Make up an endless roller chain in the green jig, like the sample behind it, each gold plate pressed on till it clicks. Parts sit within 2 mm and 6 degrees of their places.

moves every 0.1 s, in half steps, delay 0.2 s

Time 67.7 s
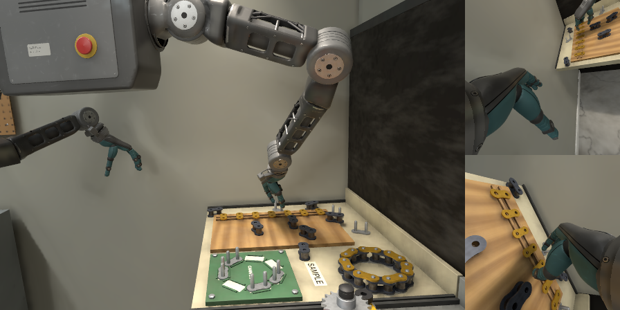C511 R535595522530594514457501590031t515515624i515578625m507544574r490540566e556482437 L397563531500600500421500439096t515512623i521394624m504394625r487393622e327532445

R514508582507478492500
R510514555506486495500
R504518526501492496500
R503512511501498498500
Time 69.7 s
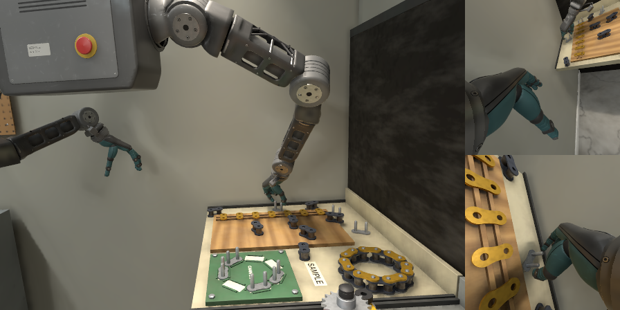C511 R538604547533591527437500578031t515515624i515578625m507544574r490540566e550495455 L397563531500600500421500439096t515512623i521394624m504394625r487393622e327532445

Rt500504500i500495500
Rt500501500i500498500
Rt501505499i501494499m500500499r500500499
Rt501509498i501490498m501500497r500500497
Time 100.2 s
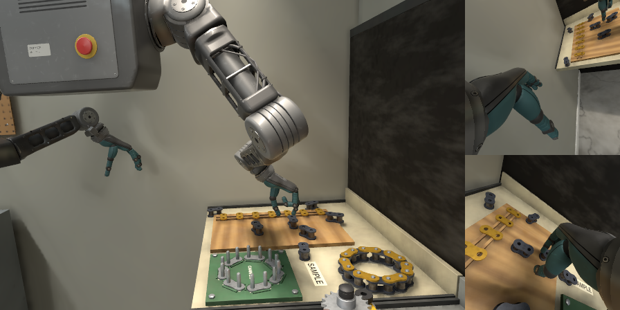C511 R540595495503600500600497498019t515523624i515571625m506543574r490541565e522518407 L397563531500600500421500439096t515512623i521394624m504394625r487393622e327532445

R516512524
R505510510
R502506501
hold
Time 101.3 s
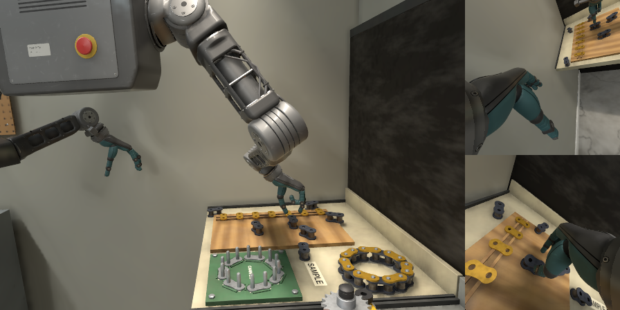C511 R546597504504600500600496502019t515523624i515571625m506543574r490541565e524520416 L397563531500600500421500439096t515512623i521394624m504394625r487393622e327532445

R496530499
R498532499502500501500
R500530500
R500526500t500499500
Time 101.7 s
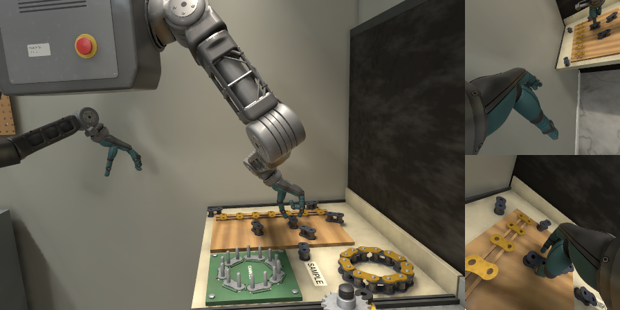C511 R546602503504600500600496502019t515523624i515571625m506543574r490541565e523521417 L397563531500600500421500439096t515512623i521394624m504394625r487393622e327532445

R500520500t500504500i500496499m500500499
R500512500i500496500m500501500
Rt500511500i500489500m500501500
Rt500510501i500490501m500500501
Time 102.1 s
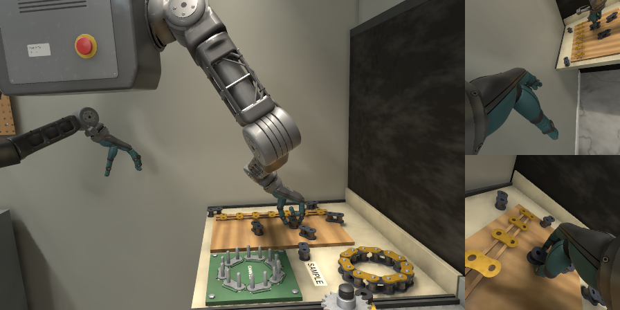C511 R546607503504600501600496502017t515524624i515569625m506543574r490541565e521523418 L397563531500600500421500439096t515512623i521394624m504394625r487393622e327532445

Rt500502500i500497500
Rt501506498i501494498m500500499
Rt501511497i502490497m500500497r500500497
R500498500t501511497i502490497
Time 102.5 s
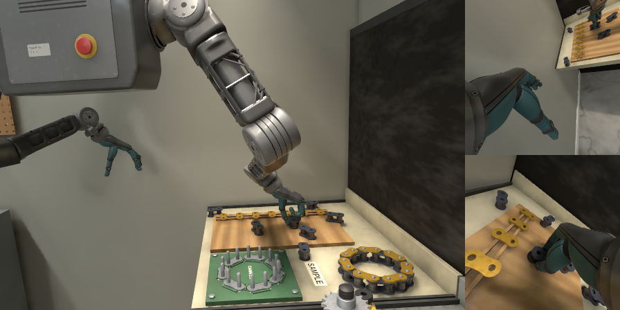C511 R546607503504600501600496502006t515531625i516561626m506544575r490541565e520523418 L397563531500600500421500439096t515512623i521394624m504394625r487393622e327532445

R500488500t501510498i502490497m500500497r500500497
R500474500t501510497i502489496m500500497r500500497e514490494
R499452497t501511497i501488496m500500497
R492436491500502500500m500500497r500500497
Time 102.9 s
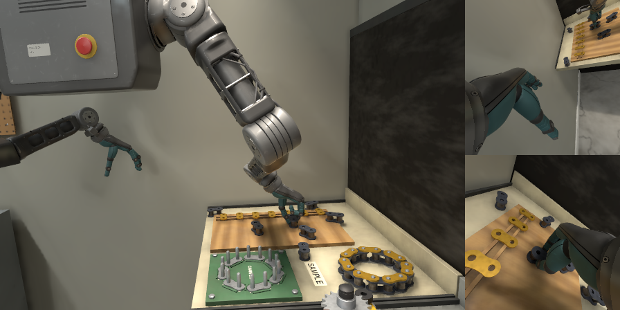C511 R546606503504600501600496502001t515535624i517558625m506544571r490541562e521523418 L397563531500600500421500439096t515512623i521394624m504394625r487393622e327532445

R478448476500506500500
R459470456500508500500m500500497r500501497
R439488433500514500500e477490451
R425496416498518499500e467490444
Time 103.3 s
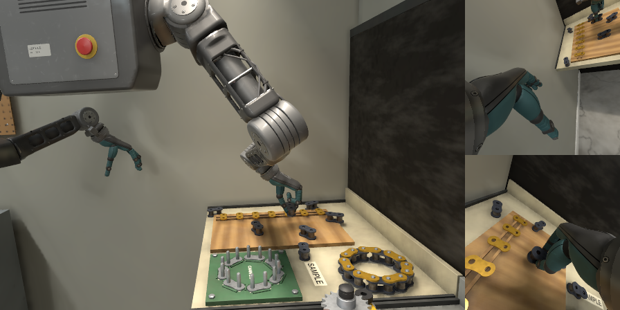C511 R543595500504600501600496499001t515535624i516558625m506544568r490541559e523520413 L397563531500600500421500439096t515512623i521394624m504394625r487393622e327532445

R417500409498520499500m500500497r500501498e458492441
R416500407500520500500e452488437
R414500404500520500500e450484438
R414500404500520500500e449480440
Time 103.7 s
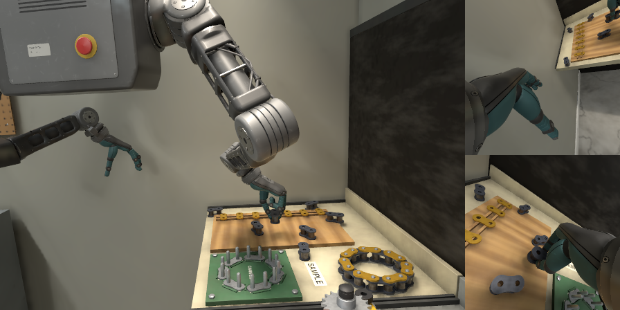C511 R526594482504600500599496486001t515535624i516558625m506544565r490542556e516518401 L397563531500600500421500439096t515512623i521394624m504394625r487393622e327532445

R414500404500520500500e448478444
R416500405498520499500e448474446
R420500408498520499500e448472451
R422500413500518500500e451470456
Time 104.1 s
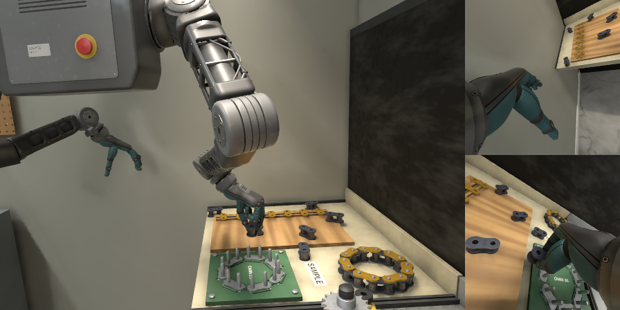C511 R508594461504600500596496471001t515535624i516558625m506544564r490543556e506513388 L397563531500600500421500439096t515512623i521394624m504394625r487393622e327532445

R436504428500514500500e460476467
R453508448500512500500e469484478
R473512471
R489510488
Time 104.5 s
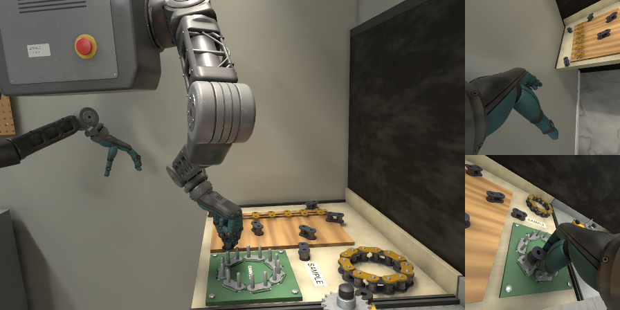C511 R493594444505600499591495460001t515535624i516558625m506544564r490543556e495507378 L397563531500600500421500439096t515512623i521394624m504394625r487393622e327532445

R497506497
hold
hold
hold
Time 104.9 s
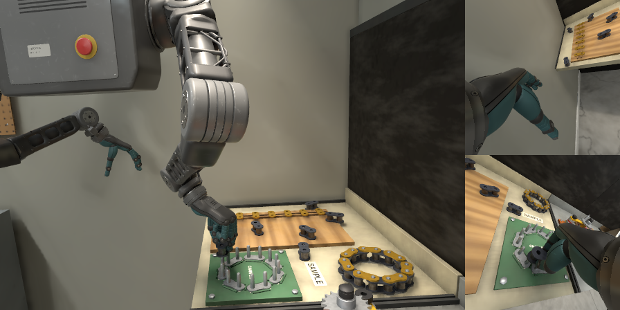C511 R490596441505600499591496458001t515535624i516558625m506544564r490543556e493507377 L397563531500600500421500439096t515512623i521394624m504394625r487393622e327532445

R502498501
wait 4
R499504502499506502500
R499508502497510501500
R499508502498508499500
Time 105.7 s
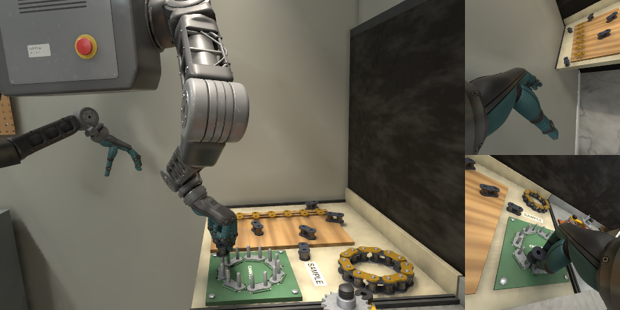C511 R491596441504600499591496458001t515535624i516558625m506544564r490543556e493506377 L397563531500600500421500439096t515512623i521394624m504394625r487393622e327532445

R502508501
R504506499
R504504499
R503506499
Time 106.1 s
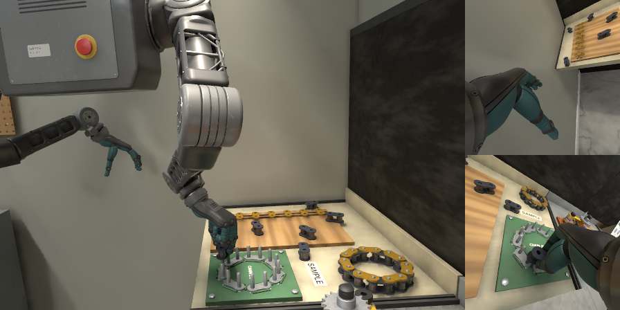C511 R491598441504600498588495453001t515535624i516558625m506544564r490543556e491508378 L397563531500600500421500439096t515512623i521394624m504394625r487393622e327532445

R500510500
R499516502
R500520500
R500524500
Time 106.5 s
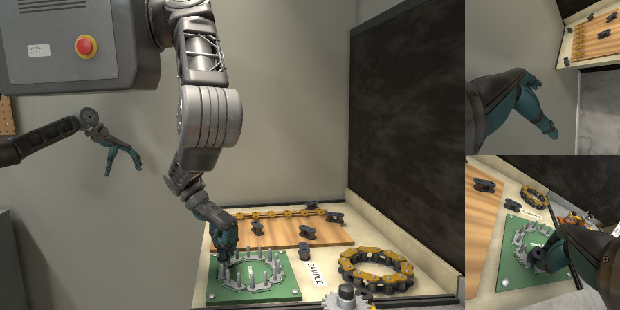C511 R491600441504600498588495454001t515535624i516558625m506544564r490543556e491509379 L397563531500600500421500439096t515512623i521394624m504394625r487393622e327532445

R500524500
R500518500
R500512500t502508498i502491497m500501499
Rt501503499i501497499m500500499
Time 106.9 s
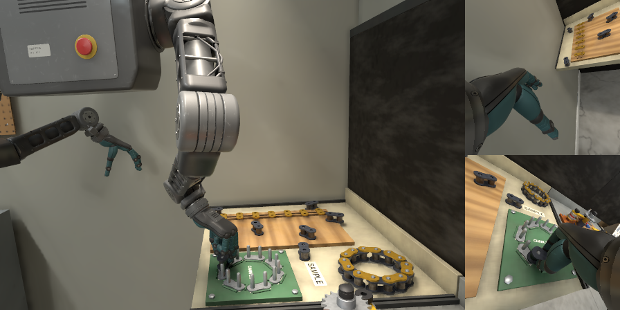C511 R491605441504600498588495454001t515535624i516558625m506544564r490543556e489511380 L397563531500600500421500439096t515512623i521394624m504394625r487393622e327532445

Rt500499500i500501500m500499500
Rt500496500i499503500m500499501
Rt500494500i499505500
Rt500488501i499511500m500498503r500498504
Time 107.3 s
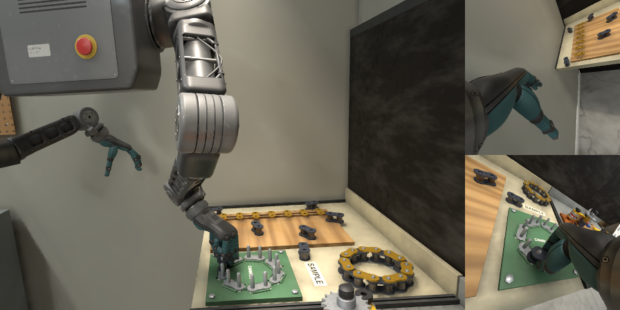C511 R491606441504600498588495454003t515534623i516560625m506544563r490543556e489512381 L397563531500600500421500439096t515512623i521394624m504394625r487393622e327532445

Rm500500506r500497506
Rt500494500m500500505r500498508
Rt500499500i500502500m500500506
Rm500500505r500500504
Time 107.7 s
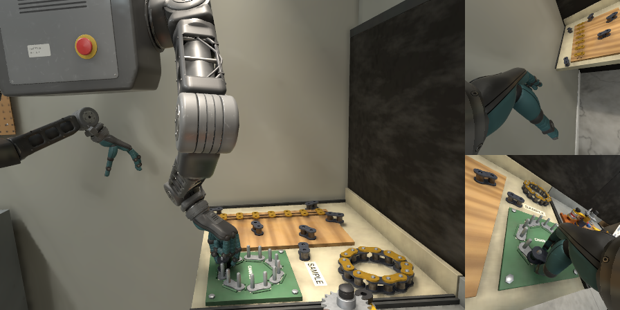C511 R491606441504600498588495454018t515523624i515570625m507543568r490540560e489512381 L397563531500600500421500439096t515512623i521394624m504394625r487393622e327532445

R500498500m500501503
R500488500m500501502e509494497
R502474501e513488493
R505456506500498500500e514484490
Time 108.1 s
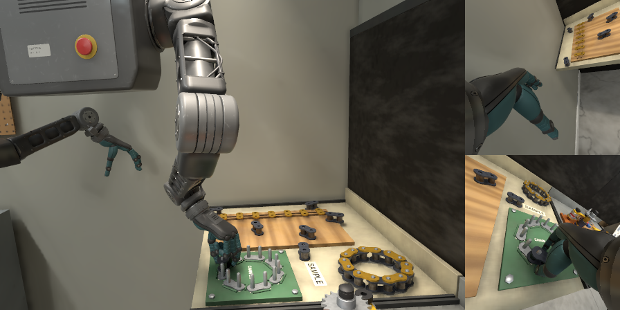C511 R491606441504600498588495454019t515523624i515571625m507543573r490540565e489511381 L397563531500600500421500439096t515512623i521394624m504394625r487393622e327532445

R506444514500494500500r500500501
R515456538500484500500
R529478561500474500500
R542494588500464500500e552528541
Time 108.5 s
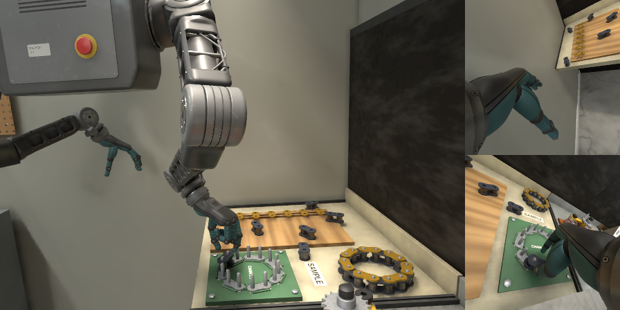C511 R492596443504600498590496457019t515523624i515571625m507543574r490540566e492508379 L397563531500600500421500439096t515512623i521394624m504394625r487393622e327532445

R550498608499456502500e564532556
R554500617499452502500e569530561
R554500615500452500500e567524562
R553500613500454500500e565516562
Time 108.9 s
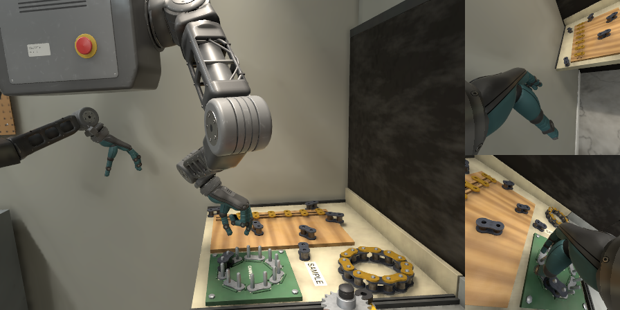C511 R501595463504600499599496484019t515523624i515571625m507543574r490540566e502513387 L397563531500600500421500439096t515512623i521394624m504394625r487393622e327532445

R550500608499456502500e561508561
R542504588499462502500e547504550
R531508564502472501500e532502537
R516512536502484501500
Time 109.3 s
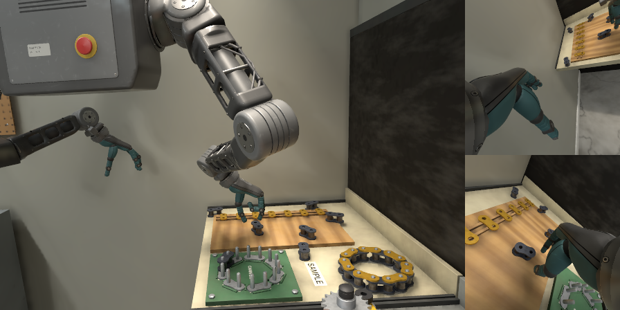C511 R512595487504600500598496518019t515523624i515571625m507543574r490540566e516518401 L397562531500600500421500439096t515512623i521394624m504394625r487393622e327532445

R508512515
hold
R500502500500500500500
hold
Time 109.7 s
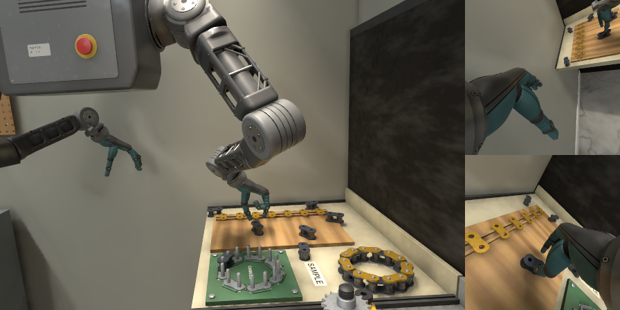C511 R515597494503600500596497528019t515523624i515571625m507543574r490540566e520518406 L397563531500600500421500439096t515512623i521394624m504394625r487393622e327532445

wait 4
R498512499
R498524499503500499500
R498530499
R501532498
